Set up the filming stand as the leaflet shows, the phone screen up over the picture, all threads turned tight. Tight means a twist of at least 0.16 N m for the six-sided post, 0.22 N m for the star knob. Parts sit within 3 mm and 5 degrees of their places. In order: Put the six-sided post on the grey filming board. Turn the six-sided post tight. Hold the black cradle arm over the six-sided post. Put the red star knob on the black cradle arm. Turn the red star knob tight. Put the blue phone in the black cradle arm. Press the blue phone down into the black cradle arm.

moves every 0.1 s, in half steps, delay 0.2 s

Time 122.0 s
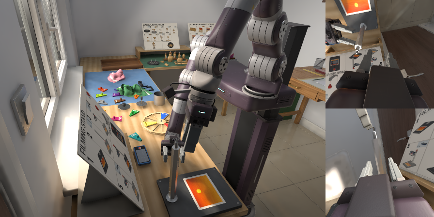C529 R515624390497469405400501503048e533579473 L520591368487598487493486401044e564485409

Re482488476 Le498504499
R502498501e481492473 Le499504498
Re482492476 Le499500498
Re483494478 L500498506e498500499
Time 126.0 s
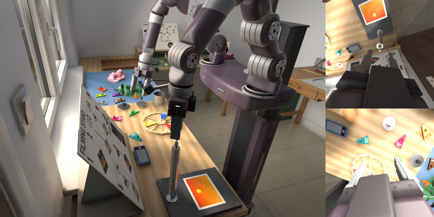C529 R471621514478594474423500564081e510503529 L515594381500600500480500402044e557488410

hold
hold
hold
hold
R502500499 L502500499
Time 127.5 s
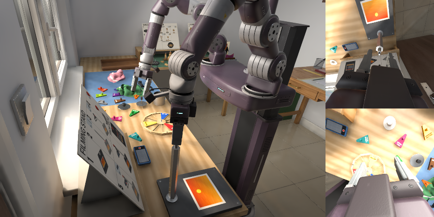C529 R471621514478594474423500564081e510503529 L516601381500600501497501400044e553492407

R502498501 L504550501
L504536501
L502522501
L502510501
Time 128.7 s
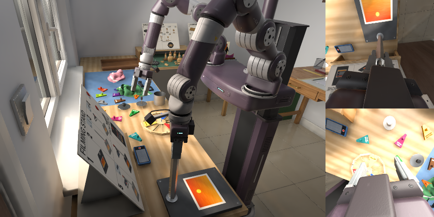C529 R471621514478594474423500564081e510503529 L516614381500600501500501400023e548498403

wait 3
L502498499
L502498499500510500500
L502498499498538499500
L503498497498568499500
L503498497498594499500
L503498497498608499500
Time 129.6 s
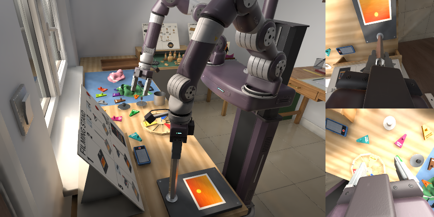C529 R471621514478594474423500564081e510503529 L516614381500600501482501402023e548499403

L503498497498616499500
L502498499496616499500
L504498499496616501500
L504498499496616501500
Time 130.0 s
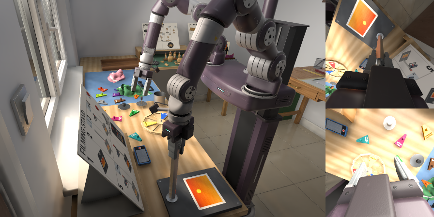C529 R471621514478594474423500564081e510503529 L516614381501600501418501442023e548499403

L504498499498616499500
L504498499498614499500
L504498499498616499500
L504498499498604501500
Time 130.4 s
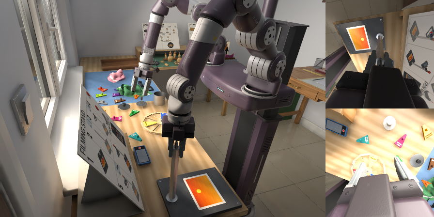C529 R471621514478594474423500564081e510503529 L516614381501600500403501522023e548499403

L507498498498574501500
L507498498498550499500
L507498498498540499500
L507498498498538499500
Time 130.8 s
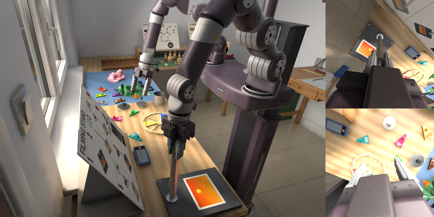C529 R471621514478594474423500564081e510503529 L516614381500600500436500577023e548499403

L507498498498538499500
L507498498498550499500
L507498498496578499500
L507498498496602501500
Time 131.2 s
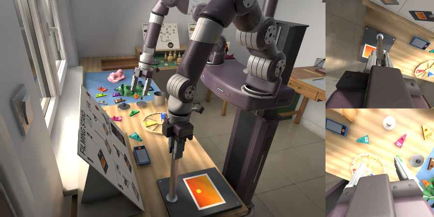C529 R471621514478594474423500564081e510503529 L516615381500600500457500590023e548499403

L507498498496614501500
L507498496496616499500
L507498496496616499500
L507498496496616501500
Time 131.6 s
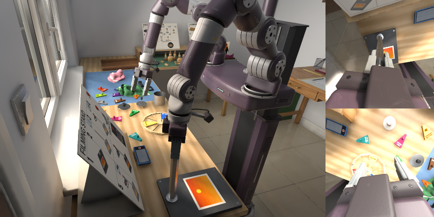C529 R471621514478594474423500564081e510503529 L516615381499600500533500595023e548499403

L506498495496614501500
L506498495496614501500
L506498493495614503500
L506498493495614503500
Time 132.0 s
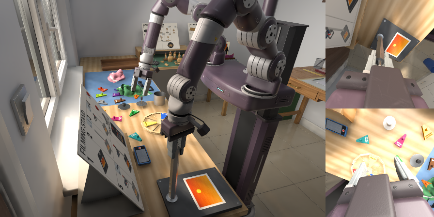C529 R471621514478594474423500564081e510503529 L516615381500600501588499548023e548499403

L504498495495608503500
L504498495497594503500
L504498495499570504500
L504498495499544504500
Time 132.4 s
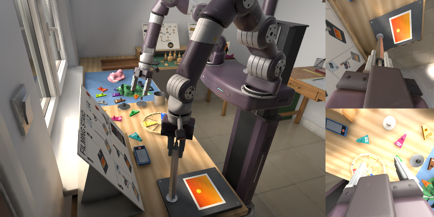C529 R471621514478594474423500564081e510503529 L516615381501600501593499462023e548499403

L504498495499520504500
hold
hold
L502498499500500500500
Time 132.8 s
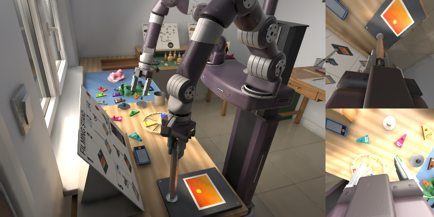C529 R471621514478594474423500564081e510503529 L516615381501600500578500438023e548499403

hold
hold
hold
L502498501500500500500
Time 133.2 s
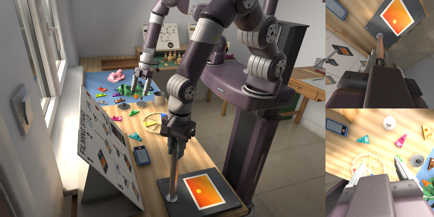C529 R471621514478594474423500564081e510503529 L516615381501600500578500438023e548499403

hold
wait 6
L502498501500500500513
hold
hold
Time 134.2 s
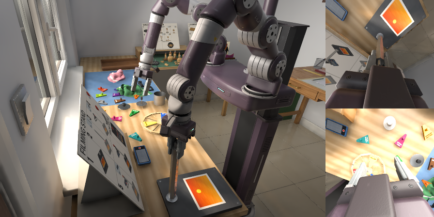C529 R471621514478594474423500564081e510503529 L516615381501600500578499437025e548499403

hold
hold
L502498501499478502500
L502498499501446504500
L502498499501414502500
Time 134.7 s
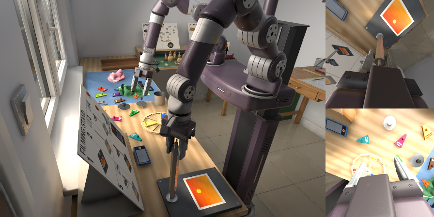C529 R471621514478594474423500564081e510503529 L516615381501600500579500438036e548499403

L502500499502392501500
L502500499502382501500
L502498501502378501500
L502498501500378500500
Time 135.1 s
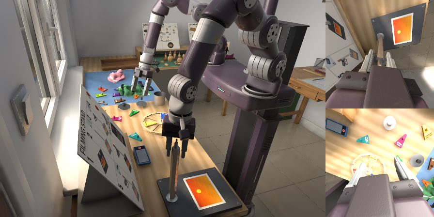C529 R471621514478594474423500564081e510503529 L516615381499600500600501510036e548499403

L502498501500378500500
L500498500502378501500
L500498500501378502500
L502498501502378501500
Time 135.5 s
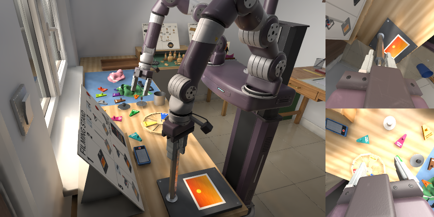C529 R471621514478594474423500564081e510503529 L516615381499600499564501577036e548499404

L504498501502378501500
L502498501502380501500
L502498501502378501500
L502498501502378501500
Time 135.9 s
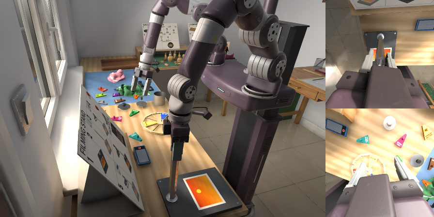C529 R471621514478594474423500564081e510503529 L516615381500600499482501598036e548499404

L502498501501378502500
L502498501501378502500
L504498501502378501500
L504498501502378501500
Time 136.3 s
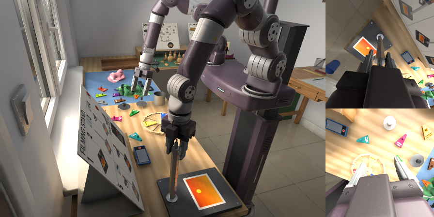C529 R471621514478594474423500564081e510503529 L516615381500600499412501548036e548499404

L502498501502378501500
L500498500502378501500
L502500501502378501500
L501500502499384502500
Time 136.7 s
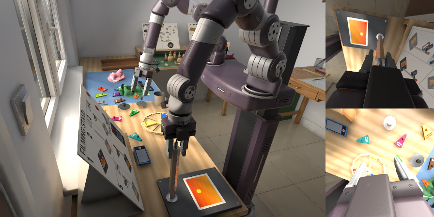C529 R471621514478594474423500564081e510503529 L516615381501600500412501452036e548499404

L501498502499392502500
L502498501502410501500
L502498501502436501480
L502498501500466500500
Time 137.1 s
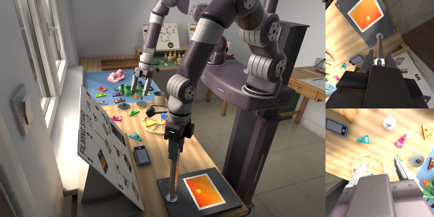C529 R471621514478594474423500564081e510503529 L516615381501600500470501405036e548499403

hold
L502498501500498500500
hold
L502498501500522500490
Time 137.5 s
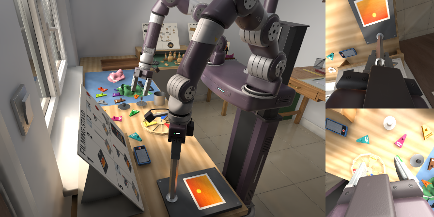C529 R471621514478594474423500564081e510503529 L516615381501600500485500401024e548499404

L502498499500552500500
L502498499498584499500
L502498501498606499500
L502498501498618499500
